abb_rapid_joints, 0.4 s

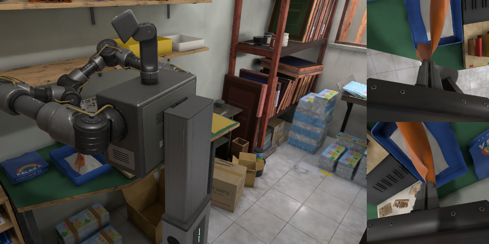R joints 109 -6 -125 86 -64 9 37, 570 -48 222, 22 -16 -96, 59 81 0, 2. L joints 101 12 -107 130 -69 -16 -11, 416 65 221, 22 -16 -96, -59 -81 0, 2. Torso joints 822. Base. Camera -500 710 895, 45 -77 -46, -86 -51 2
T_ROB_R: MoveAbsJ [108.7,-6.2,-125.0,86.0,-64.1,8.7,36.8], vmax, fine, tool0;
T_ROB_R: g_MoveTo 2.3;
T_ROB_L: MoveAbsJ [101.5,12.4,-107.3,129.8,-68.6,-16.0,-11.1], vmax, fine, tool0;
T_ROB_L: g_MoveTo 2.4;
Set_torso [822.1];
Set_base [0.0,0.0,0.0];

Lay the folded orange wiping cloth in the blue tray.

T_ROB_R: MoveAbsJ [105.4,-9.8,-126.1,76.4,-63.5,3.2,22.1], vmax, fine, tool0;
T_ROB_R: g_MoveTo 0.0;
T_ROB_L: MoveAbsJ [100.7,9.3,-110.0,126.6,-69.2,-23.8,-0.2], vmax, fine, tool0;
T_ROB_L: g_MoveTo 0.0;
